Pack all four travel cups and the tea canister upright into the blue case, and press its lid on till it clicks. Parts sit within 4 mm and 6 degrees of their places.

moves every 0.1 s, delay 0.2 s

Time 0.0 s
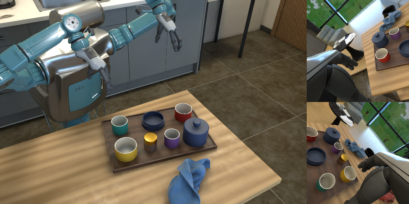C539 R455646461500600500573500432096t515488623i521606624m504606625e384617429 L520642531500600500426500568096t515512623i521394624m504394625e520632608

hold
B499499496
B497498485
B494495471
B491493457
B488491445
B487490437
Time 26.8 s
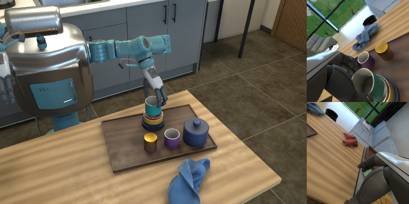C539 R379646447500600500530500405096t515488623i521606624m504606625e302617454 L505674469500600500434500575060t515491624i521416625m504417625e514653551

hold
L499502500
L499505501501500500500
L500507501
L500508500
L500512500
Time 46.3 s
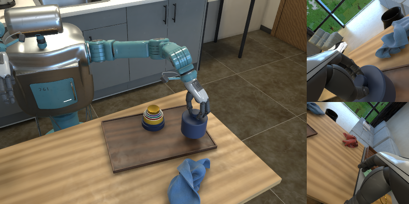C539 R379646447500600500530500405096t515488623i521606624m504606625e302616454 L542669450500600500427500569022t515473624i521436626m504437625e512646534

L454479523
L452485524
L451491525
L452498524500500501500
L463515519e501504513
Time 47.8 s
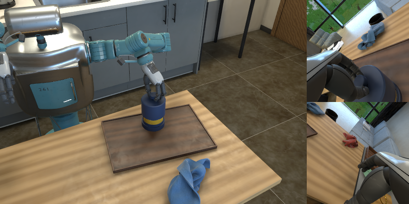C539 R379646447500600500530500405096t515488623i521606624m504606625e302617454 L505669469500600500427500569022t515473624i520436626m504438625e514649549

L500511500
L500510500
L500511500
L500511500
L500510501
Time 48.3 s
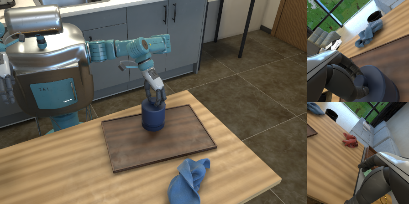C539 R379646447500600500530500405096t515488623i521606624m504606625e302617454 L505675469499600500427499569022t515473624i520436626m504438625e514652550

L500511501
L499513501
L499516502
L500520502
L500520502
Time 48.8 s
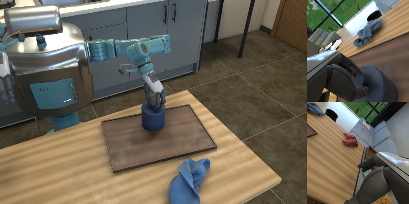C539 R379646447500600500530500405096t515488623i521606624m504606625e302616454 L505679469499600498427501568021t515473624i520436626m504438625e514653552

hold
L500514501
L501507500
L501502500
L500498500
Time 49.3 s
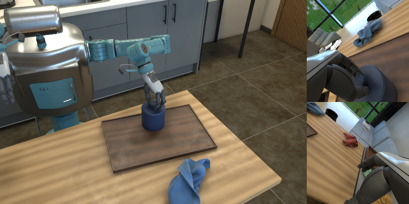C539 R379646447500600500530500405096t515488623i521606624m504606625e302617454 L505679469499600498427500569021t515473624i520435626m504437625e514653552

L500497500
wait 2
L500499500t501486496i500510497m500504498
L500500500t501500500i500501500m500501500
Lt500501500i500499500m500499500
Lt500501500i500498500m500498500
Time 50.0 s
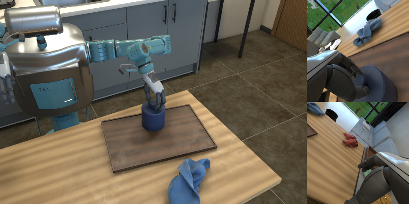C539 R379646447500600500530500405096t515488623i521606624m504606625e302617454 L505678469499600500427499569024t516475625i521434626m504437626e514653551

L500500500t500501500i500498500m500498500
L500499500t500502500i499498500m500497500
L500496500t500507500i500493500m500491500
L500493500t500511500i500488500m500486500
L499489501t500515500i501485500m500485500
L498485502t500515499i500485499m500484499
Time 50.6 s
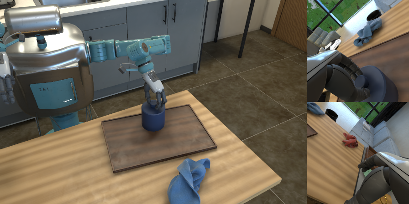C539 R379646447500600500530500405096t515488623i521606624m504606625e302617454 L505676469499600500427499569041t515482625i521426626m504426626e514652551

L494477505t500509499i500490499
L490472509t500504500e498488496
Re499498502 L485473514e498487499
L482478517
L484487514
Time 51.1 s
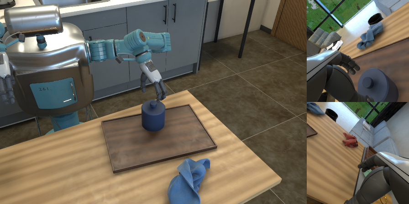C539 R379646447500600500530500405096t515488623i521606624m504606625e302616455 L501664473499600499427499569070t515495624i521411625m504411625e514648550

L489493509
L495497505
hold
hold
hold
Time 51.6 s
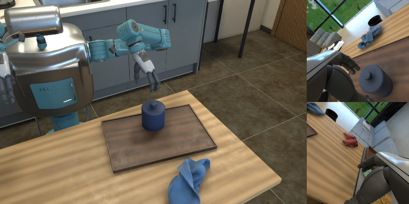C539 R379646447500600500530500405096t515488623i521606624m504606625e302616455 L496660478499600500427499569070t515495624i521411625m504410625e513646550

hold
hold
hold
hold
hold
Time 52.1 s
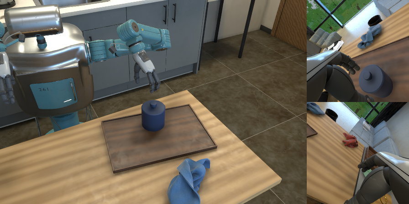C539 R379646447500600500530500405096t515488623i521606624m504606625e302616455 L496660478499600500427499569070t515495624i521411625m504410625e513646550

hold
hold
hold
hold
hold
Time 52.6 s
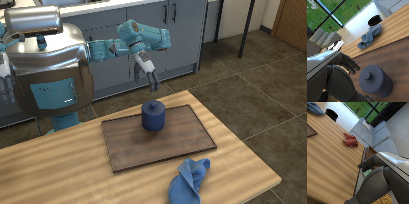C539 R379646447500600500530500405096t515488623i521606624m504606625e302616455 L496660478499600500427499569070t515495624i521411625m504410625e513646550

done
